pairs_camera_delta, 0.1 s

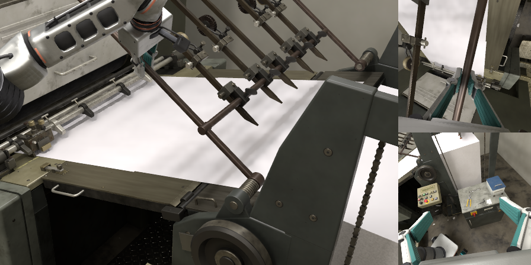R -20 412 265, 45 15 88, 80 38 -47, 144. L -125 -148 1167, -12 42 90, -69 62 -37, 15. Camera 1938, 5 -84 -53

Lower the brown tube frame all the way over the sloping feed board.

R: position x=-2 y=-2 z=+1 rotation rx=-0.1 ry=+0.0 rz=-0.1 | L: position x=-24 y=+35 z=+37 rotation rx=-4.9 ry=+3.1 rz=-5.8 grip=-14
